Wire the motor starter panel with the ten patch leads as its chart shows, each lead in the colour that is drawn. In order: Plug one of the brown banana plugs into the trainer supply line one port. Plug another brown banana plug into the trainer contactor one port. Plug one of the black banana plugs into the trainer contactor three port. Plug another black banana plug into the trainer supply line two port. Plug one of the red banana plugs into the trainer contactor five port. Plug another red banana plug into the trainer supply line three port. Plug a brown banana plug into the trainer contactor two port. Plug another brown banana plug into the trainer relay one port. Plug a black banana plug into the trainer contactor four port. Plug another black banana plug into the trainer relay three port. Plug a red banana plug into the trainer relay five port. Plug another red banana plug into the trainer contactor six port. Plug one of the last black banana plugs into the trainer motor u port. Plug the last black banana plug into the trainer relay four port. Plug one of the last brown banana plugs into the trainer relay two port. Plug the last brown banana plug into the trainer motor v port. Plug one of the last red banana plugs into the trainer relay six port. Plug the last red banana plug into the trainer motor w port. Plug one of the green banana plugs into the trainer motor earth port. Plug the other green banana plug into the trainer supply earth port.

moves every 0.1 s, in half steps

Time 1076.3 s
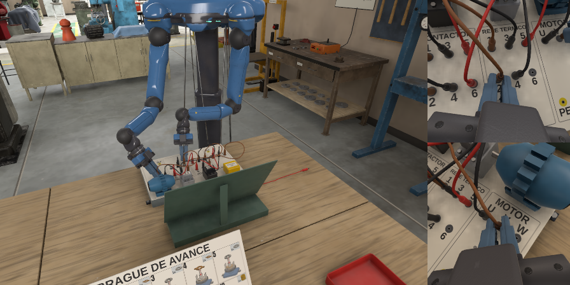C531 R436697505558578476462500408011e420647597 L463698535503578438400500495010e528658614

R501524502 L500524500
R501526502 L500524500
L500524500
hold
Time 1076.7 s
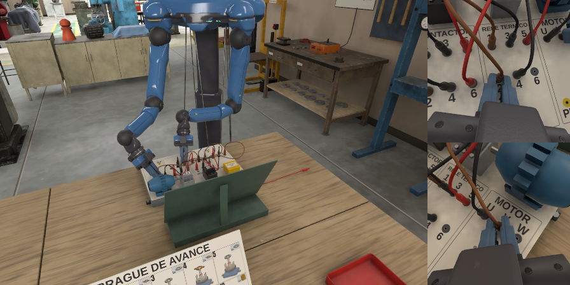C531 R436699505558578475462499408011e420647596 L463700535503577436400499495010e529658614

R501510502 L500510500
R501506502 L500506500
R501504502 L500504500
hold
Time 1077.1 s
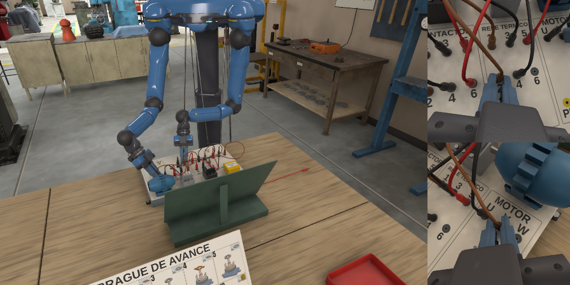C531 R436699505558578476462500408011e420647596 L463699535503578438400500495010e529658614

hold
R500500500500500500500 L500500500500500500500
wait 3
R500500500500500500510 L500500500500500500511
hold
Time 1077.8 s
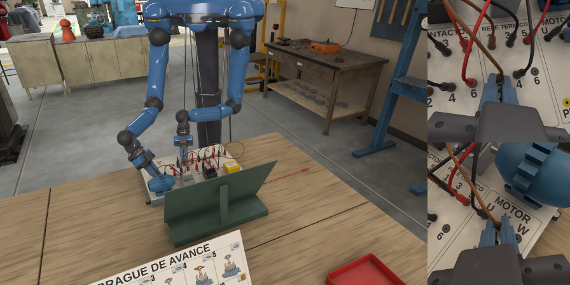C531 R436699505558578476462500408011e420647596 L463699535503578438400500495010e529658614

hold
hold
hold
hold
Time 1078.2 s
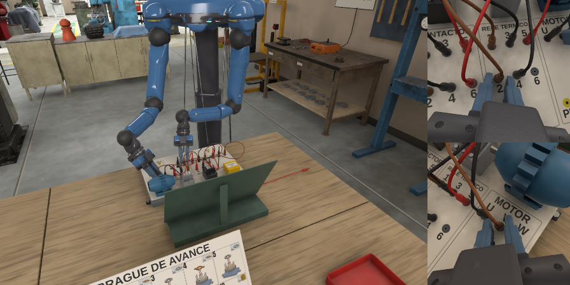C531 R436699505558578476462500408021e420647596 L463700535503578438400500495021e529658614

R495488504 L500488506
R482462509 L498460521502502499500
R467448524502498501500 L489440543509508502500
R448452550507496502500 L473438566521524508500
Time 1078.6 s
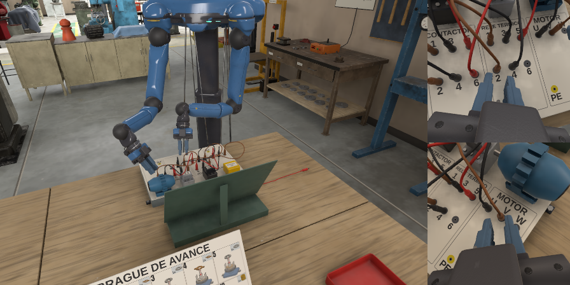C531 R430691509557579478463501407021e419648598 L461690542498581442400498500021e529658615

R443450556507496504500 L465442579528538511500
R458432527505498503500 L471444573528550511500
R479416492502500499500 L497444547523554508500
R500414465498502499500 L540438503508548498500
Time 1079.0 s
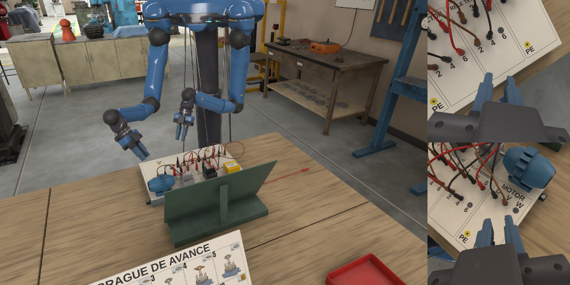C531 R422675513557580479463502407021e416648598 L458677554476589462407490535021e533659616

R514422456 L575438466493536490500
R519436465498500499500 L597448447487520483500
R517454479496500499500 L608460442483508476500
R508476491 L615466444483500471500
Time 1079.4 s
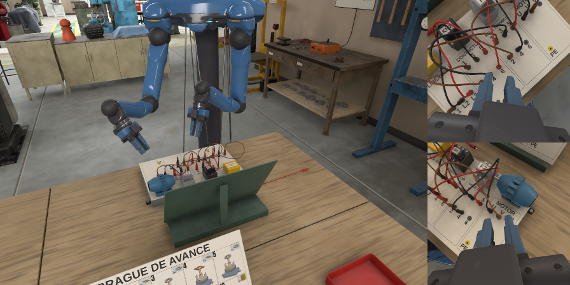C531 R426663506557579477462500407021e415643591 L480667543483588456413507548021e535659617

R502492499 L620470448487496468500
L626476453488494466500
L631484458491490463500
L633488464497490461500
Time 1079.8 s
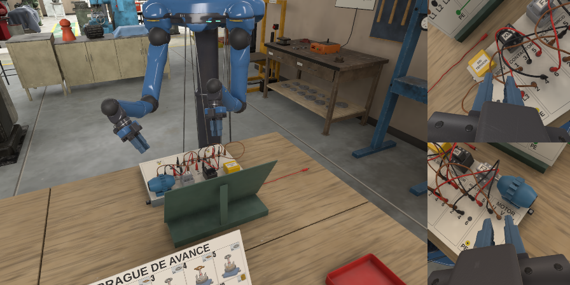C531 R426662506557579477462500407021e415643591 L508662533507586450416532543021e536659618

L635492469503490460500
L637498477509488458500
L637506483516488456500
L635514486523490456500
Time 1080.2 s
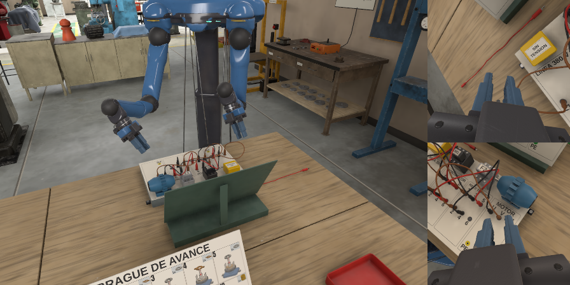C531 R426662506557579477462500407021e415643591 L538662528537583459426553542021e535659615

L632522487531494458500
L630532487538496460500
L625544487545500462500
R500500500 L617552487553504466500
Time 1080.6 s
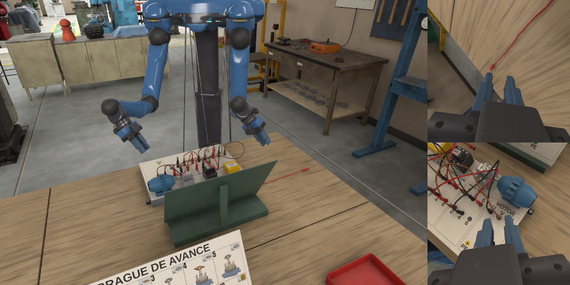C531 R426663506557579477462500407021e415643591 L566671525561578485442556559021e535658608

L609556489555506474500
L602560491555508480500
L593562496556510484500
L583562499554512491500
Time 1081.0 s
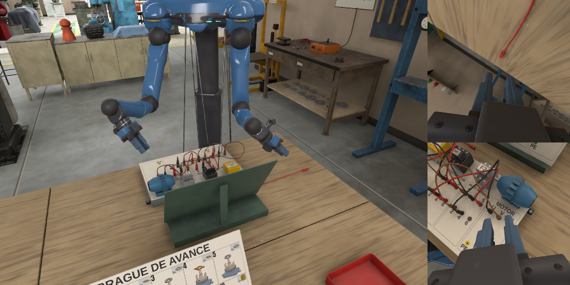C531 R426663506557579477462500407021e415643591 L587684524571569513453533582021e538656596

L576560503551512496500
L567558508546512499500
L555554509537510500500
L543548511527508500500
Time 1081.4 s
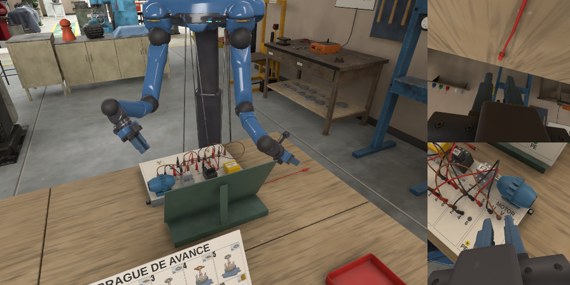C531 R426663506557579477462500407021e415643591 L601697525573562528460505592021e542653587

L530536510518506503500
L514518504
L502504501
hold
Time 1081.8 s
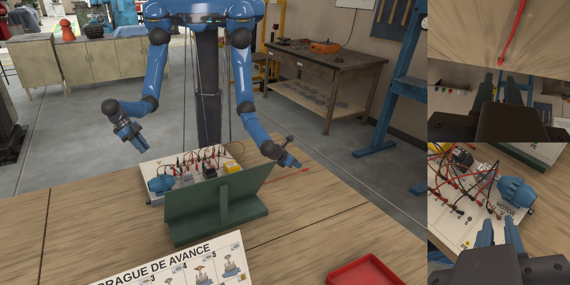C531 R426663506557579477462500407021e415643591 L603700526573561530462500592021e544652585

hold
hold
hold
L499500498
hold
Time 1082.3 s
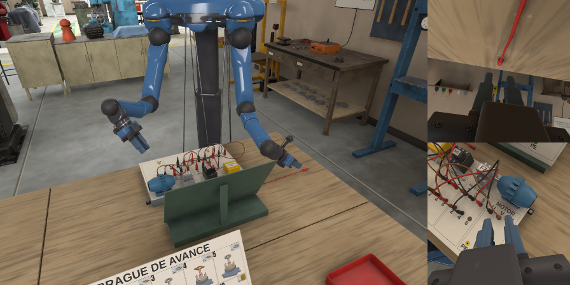C531 R426663506557579477462500407021e415643591 L603700526573561530462500592021e544652585

hold
hold
R500500500500500500540 L507506504500500500515
R500500500500500500540 L517512510
R500500500500500500540 L530520516
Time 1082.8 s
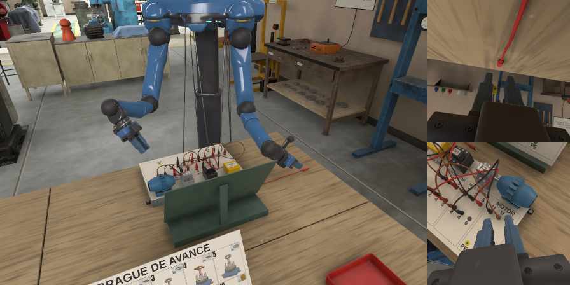C531 R426663506557579477462500407022e415643591 L605702527573561530462500592021e544652586

R501498502500500500540 L539528520
R501498502500500500540 L539530520
R500500500500500500540 L535526515
R500500500500500500529 L526518509
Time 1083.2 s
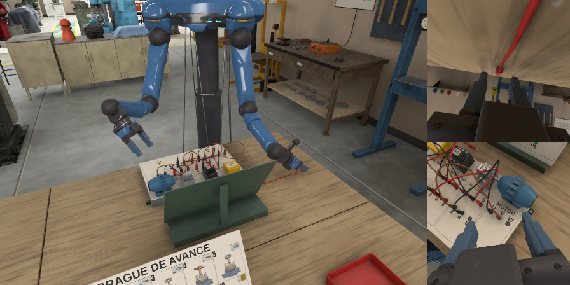C531 R426663506557579477462500407080e415643591 L614708531573561530462500592036e547652587

L514510506
L506506505500500500500
L501506502
L500506500
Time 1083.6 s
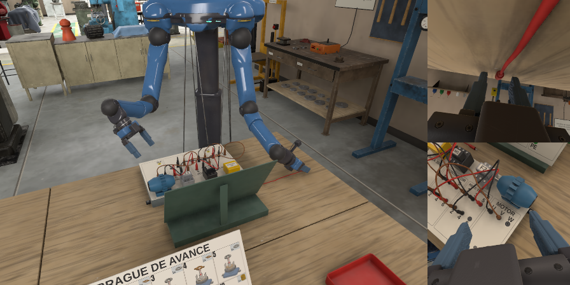C531 R426663506557579477462500407094e415643591 L615710531573561530462500592036e548652586

L500504500
hold
hold
L500500500500500500464
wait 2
